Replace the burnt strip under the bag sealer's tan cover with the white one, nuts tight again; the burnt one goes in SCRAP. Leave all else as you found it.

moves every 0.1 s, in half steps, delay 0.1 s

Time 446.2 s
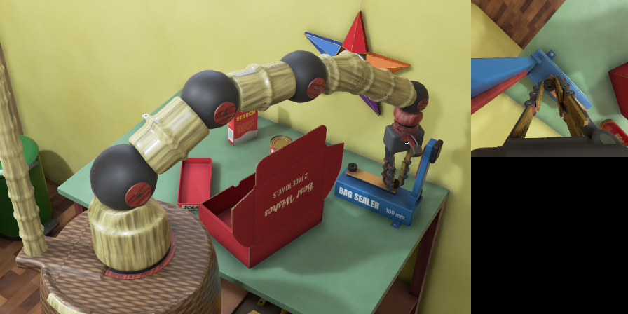C540 R604827617500600500403500475026e527708563

Re502530501
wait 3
R496496495499500502510
R496496495499500502509
R496496495499502502500
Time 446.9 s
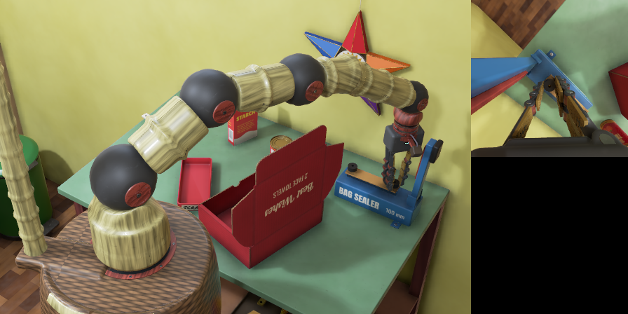C540 R604827617500600500403500475026e526710563

R496496495499512502500
R496496495499548502500
R497496498500586500500
R497496498498612499500
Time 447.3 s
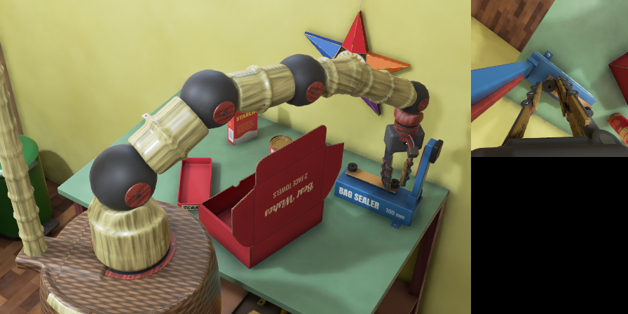C540 R604827616499600500400499496035e526710563

R497496498497618501500
R497496498497620501500
R497496498497620501500
R497494498498620499500
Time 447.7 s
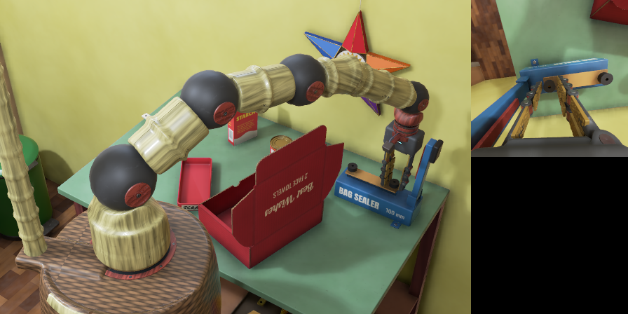C540 R604827616499600500429500570035e527710563

R497494498498620499500
R495496497500620500500
R495496497500620500500
R497496498498620499500
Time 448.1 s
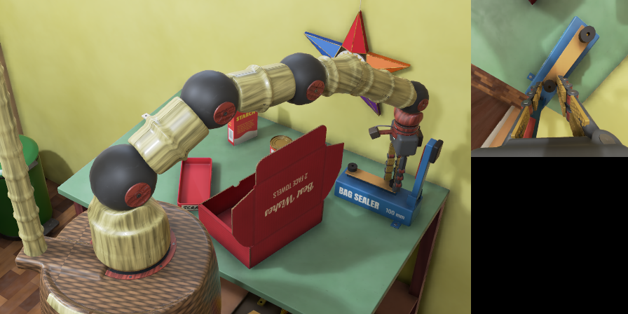C540 R604827616499600500504500600035e527709563

R498494499497620501500
R497496498497620501500
R498496496498620499500
R497494498498620499500
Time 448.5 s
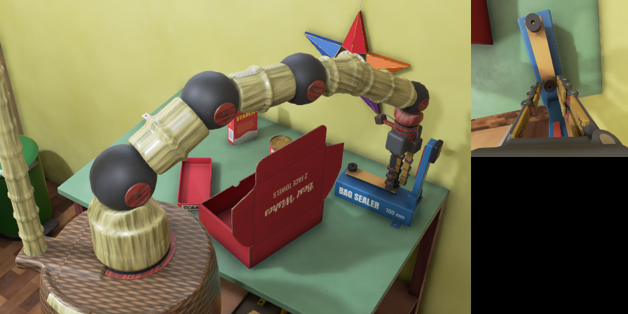C540 R604827616499600500577501564035e527710563

R497492498500620500500
R497494498498620499500
R497496498498620499500
R497496498498618499500
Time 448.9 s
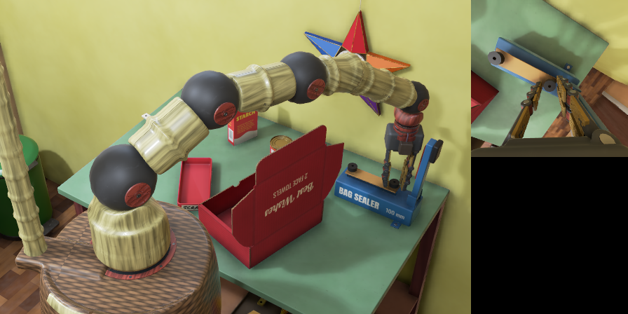C540 R604827616499600500599501485035e527709563

R497496498500608500484
R497494498500568500500
R497496498
hold
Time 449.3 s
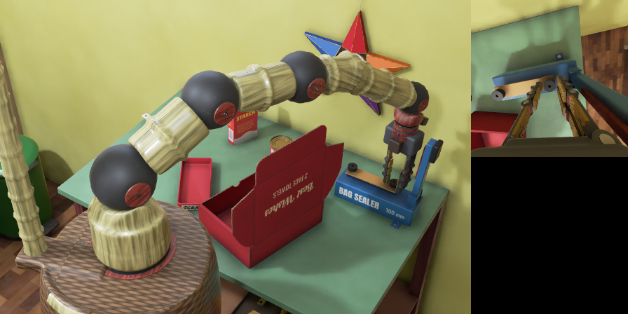C540 R604827616499600501572501431035e527708563

R497496498500490500500
R497496498500454500500
R497494498501414498500
R497494498503390499500
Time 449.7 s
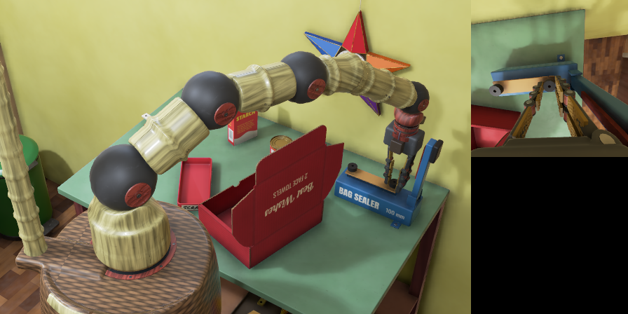C540 R604827616499600500585501447026e527709563

R497494498503382499500
R497494498503380499500
R497494498503380499500
R497494498503380499500
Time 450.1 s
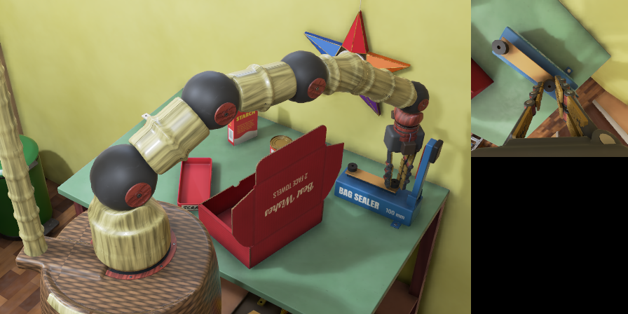C540 R604827616500600500597500526026e527708563

R494494499503380499500
R494494499503380499500
R494494499503380502500
R495494497503380502500
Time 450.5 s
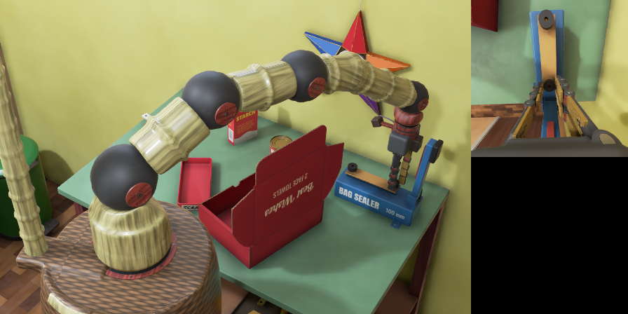C540 R605827616500600499546501589026e527708564

R495494497504380500500
R495494497504380500500
R493492496504380500500
R493492496502380501500
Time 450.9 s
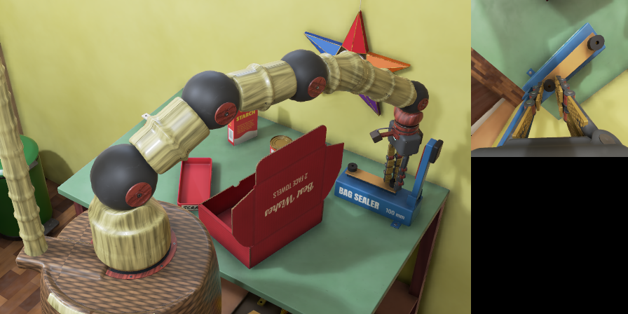C540 R605827616500600500465500594026e527708564

R493490496502380501500
R493490496502380501500
R493488496502380501500
R496488495502382501500
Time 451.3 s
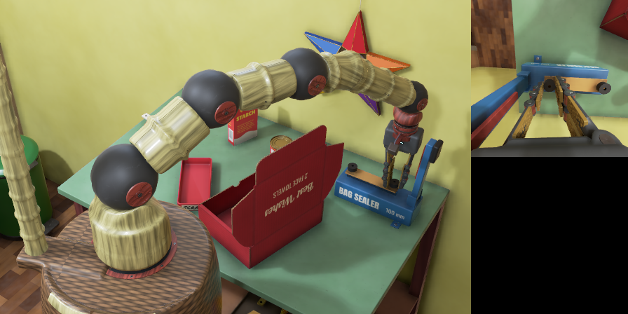C540 R604827616501600500407500536026e527707563

R496486495501392503500
R496486495501430503500
hold
Re494544499
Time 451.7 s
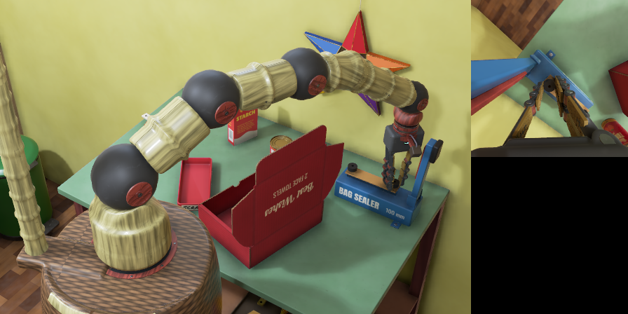C540 R604827616500600500403500476026e527707563

hold
Re496542500
Re497538501
hold
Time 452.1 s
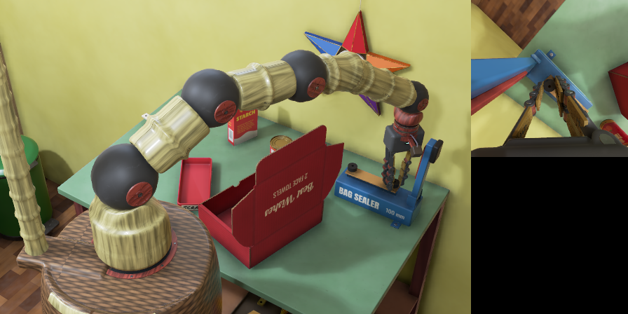C540 R604827616500600500403500475026e526708563

hold
hold
R496490495500500500510
R496492495500500500509
R496494495499502502500
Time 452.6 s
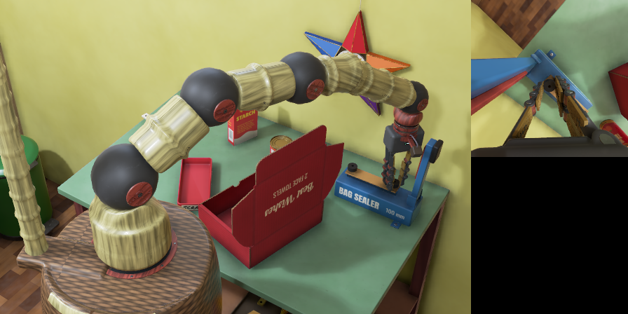C540 R604827616500600501403500475026e526709563

R496496495499514502500
R496496495499550502500
R497496498498588499500
R498498499497610501500
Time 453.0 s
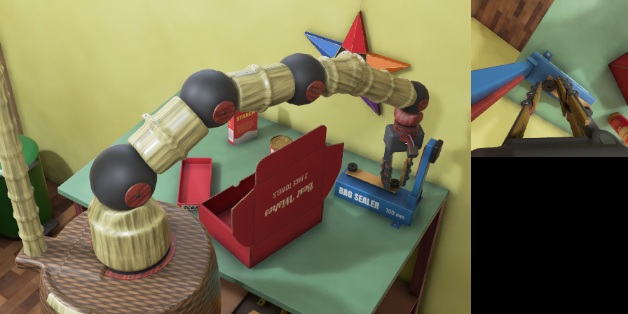C540 R604826616500600500400500506035e526709563

R498498499497618501500
R498498496497620501500
R498494496498620499500
R495494497498620499500
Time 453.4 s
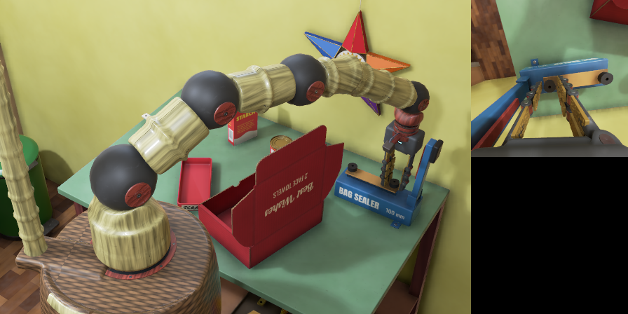C540 R604827616499600500429500570035e527710563

R495494497498620499500
R497496498498620499500
R497496498500620500500
R497496498500620500500
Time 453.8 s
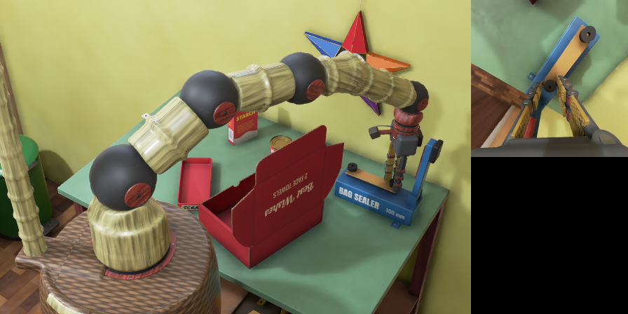C540 R604827616500600500504500600035e527709563

R498494496497620501500
R497494498497620501500
R497496498498620499500
R497494498498620499500
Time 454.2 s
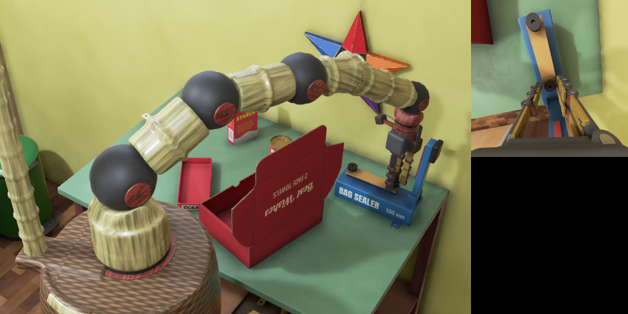C540 R604827616499600500577501564035e527709563

R497494498498620499500
R497496498500620500500
R497496498498620499500
R497494498498618499500
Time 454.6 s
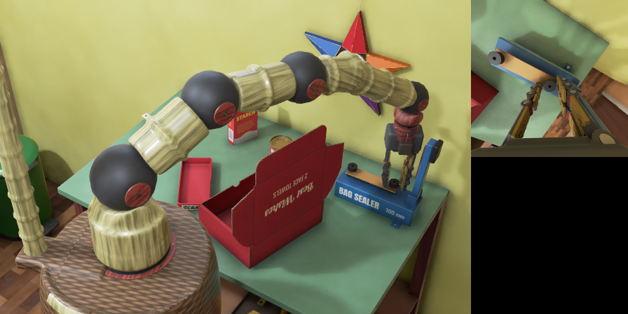C540 R604827616499600500599501485035e527709563

R497494498498606499484
R497496498500568500500
R497496498
hold
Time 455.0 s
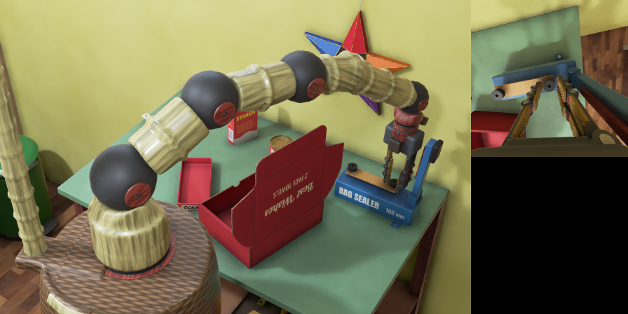C540 R604827616499600500573501431035e527708563

R497494498500490500500
R497494498500454500500
R497494498503414499500
R497494498503390499500
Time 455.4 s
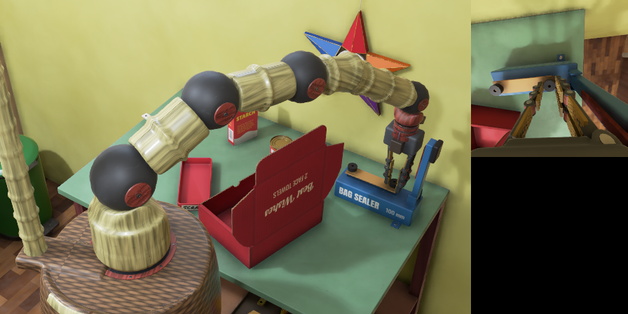C540 R604827616499600500585501447026e527708563

R497494498503382499500
R497494498503380499490
R497494498503380499500
R497494498503380499500
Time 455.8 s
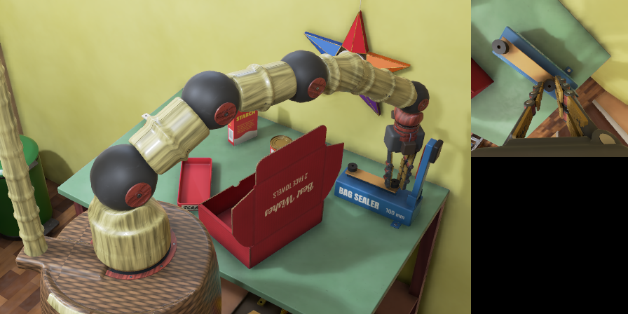C540 R605827616500600500597500526026e527708563

R494494499503380499500
R494494499503380499500
R494494499503380502500
R495494497503380502500
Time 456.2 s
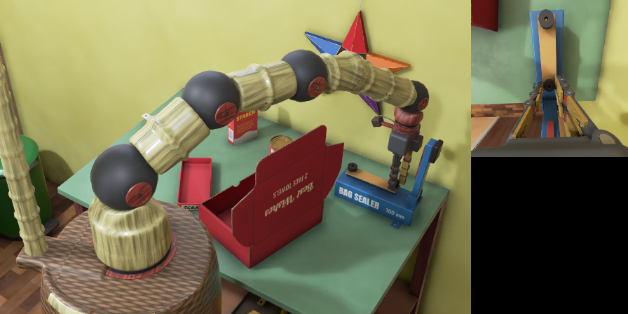C540 R605827616500600499546501589026e527708564

R493494496503380502500
R493494496504380500500
R493492496503380502500
R493492496503380502500
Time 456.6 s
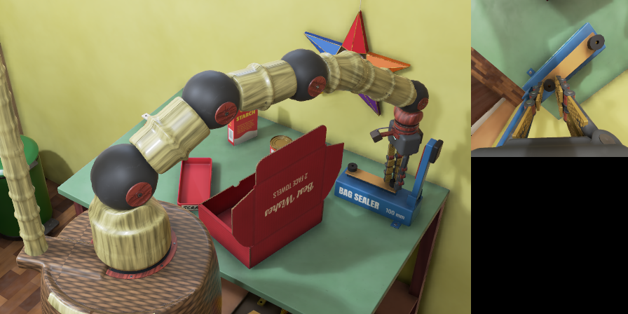C540 R605827616500600500465501594026e527707564

R493490496503380502500
R493490496503380502500
R494488494502380504500
R494488494501382503500
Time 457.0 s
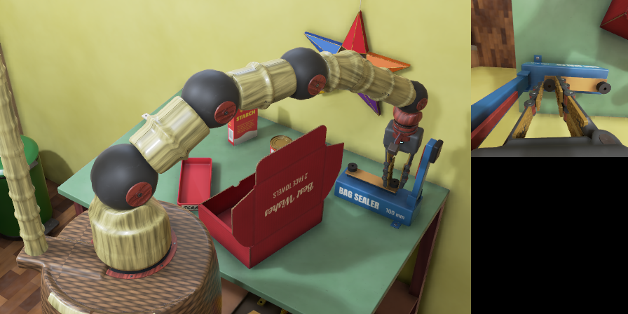C540 R605827617501600500407501536026e527706563

R494486494501392503500
R494486494501430503500
hold
hold
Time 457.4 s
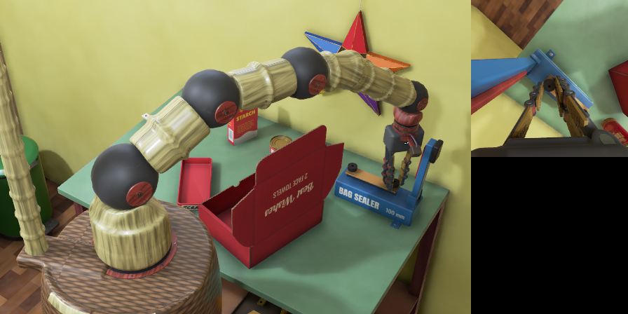C540 R604827617500600501403500476026e527706563

hold
R496490495499500502510
R496492495499500502509
R496494495499502502500
R496496495499514502500
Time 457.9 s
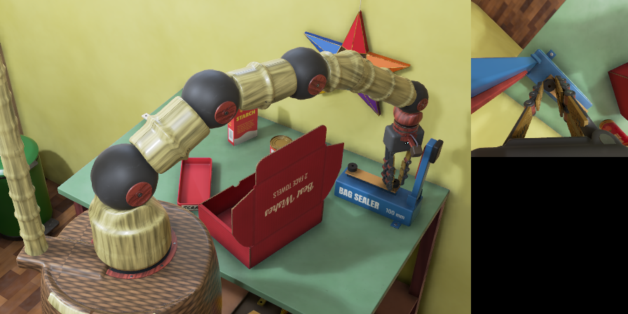C540 R604826616500600501403500474029e527706563

R498500496499550502500
R498500499497586501500
R500498500498610499500
R498496499498618499500
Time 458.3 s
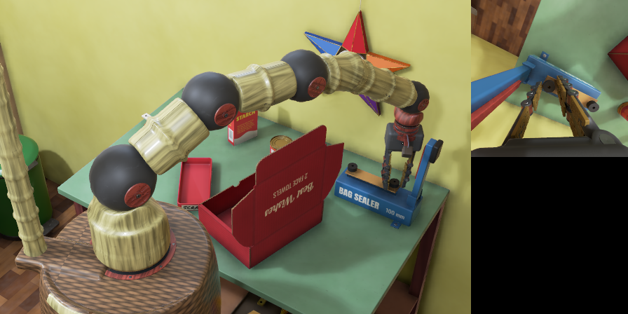C540 R604827616499600500401499515035e527708563

R496494495498620499500
R496494495497620501500
R497494498499620502500
R497496498500620500500
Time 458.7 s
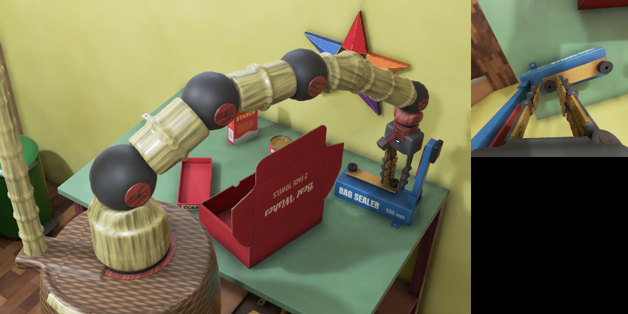C540 R604827616499600500445500583035e527707564

R497496498498620499500
R497496498497620501500
R497494498497620501500
R498494496498620499500
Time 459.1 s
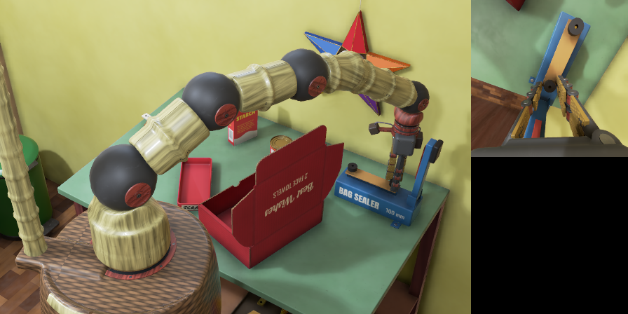C540 R604827616499600500525500597035e528707564

R495496497498620499500
R495496497498620499500
R497496498498620499500
R497496498498620499500
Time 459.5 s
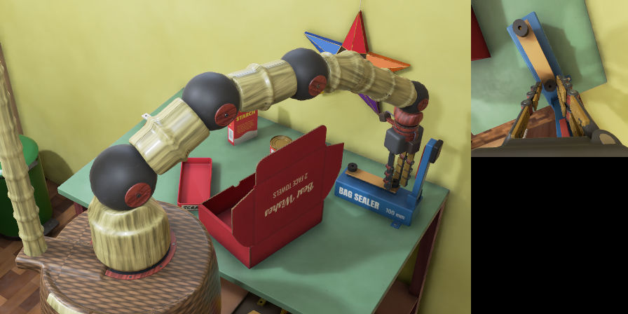C540 R604827616500600500589500546035e528707564

R497496498500620500500
R495496497500620500500
R497494498497618501500
R497494498497608501484
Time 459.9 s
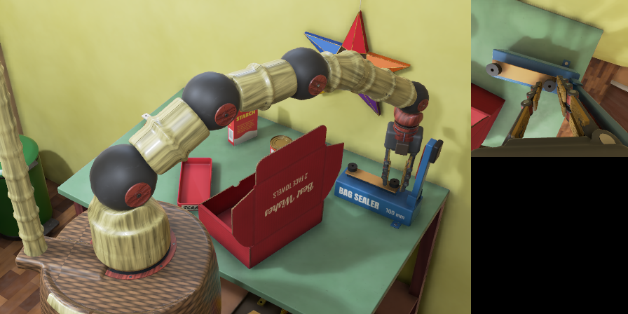C540 R604827616500600500594501465035e528706563

R498496499500568500500
R497496498
Re492548498
R497494498500490500500
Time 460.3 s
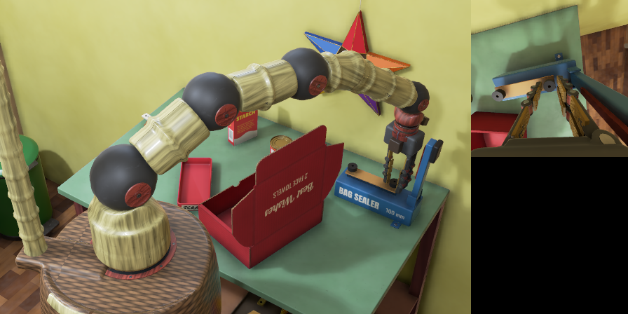C540 R604827616499600501573501431031e528706563

R497496498500454500500
R497496498501414498500
R497496498503390499500
R497496498503382499500
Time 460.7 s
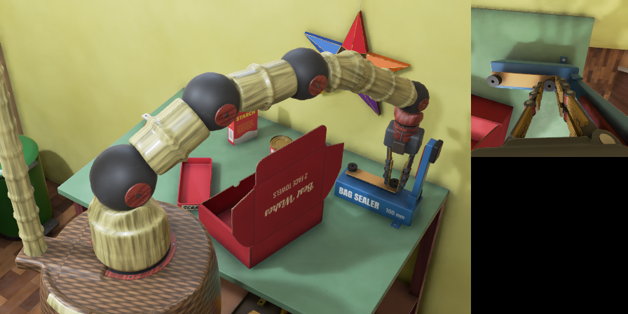C540 R604827616500600500593501464026e528707564

R497496498503380499490
R497496498503380499500
R496496500503380499500
R494496499503380499500
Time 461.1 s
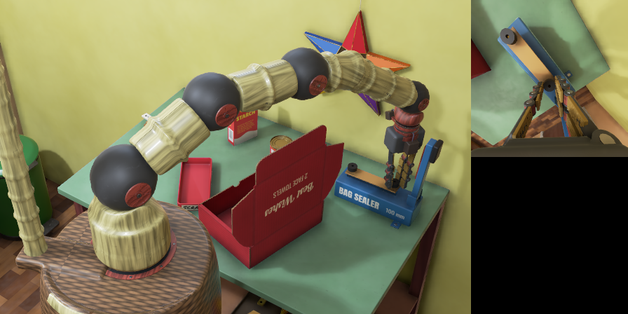C540 R605827616500600500589500545026e528707564

R494496499503380499500
R494496499503380502500
R494496499503380502500
R493496496504380500500
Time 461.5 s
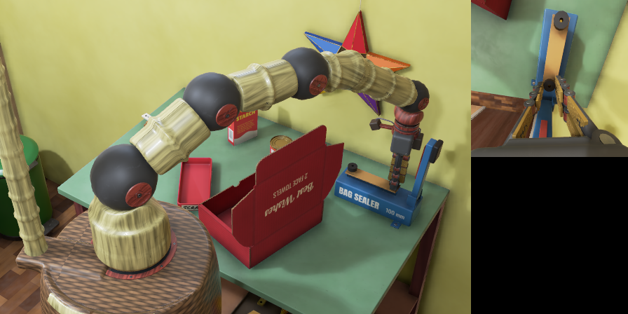C540 R605827616500600499526501597026e528707564

R493494496504380500500
R493494496503380502500
R493492496503380502500
R493490496503380502500
